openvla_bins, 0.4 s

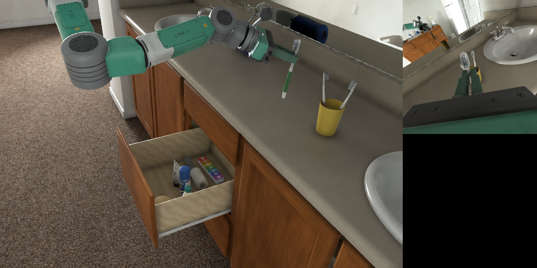R 252 -213 934, 92 32 22, -4 65 -76, 7. Base. Camera 1085, 2 -83 -56

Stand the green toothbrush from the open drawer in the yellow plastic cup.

156 129 126 129 132 119 0 128 128 128
